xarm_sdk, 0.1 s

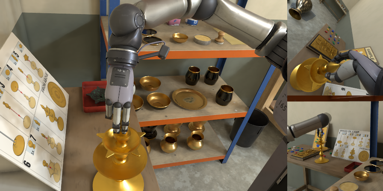R 533 39 244, 0 -2 -100, 14 99 -2, 36, tips 13 15 105, 20 64 106, 5 63 106, -9 34 55. Base. Camera 549 392 578, -12 -79 -60, -99 7 10
arm.set_servo_cartesian([533.0, 38.5, 244.3, -179.0, 0.1, 172.2])
arm.set_gripper_position(376)
arm.move_thumb(12.6, 15.1, 104.7)
arm.move_index(19.8, 63.7, 106.0)
arm.move_middle(5.3, 63.1, 105.5)
arm.move_ring(-8.5, 33.5, 55.5)
base.move(0.0, 0.0, 0.0)

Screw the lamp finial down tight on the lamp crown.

arm.set_servo_cartesian([532.8, 39.4, 243.5, -179.5, 0.1, 207.1])
arm.set_gripper_position(380)
arm.move_thumb(12.5, 15.3, 104.7)
arm.move_ring(-8.5, 33.4, 54.9)
base.move(0.0, -0.1, 0.0)
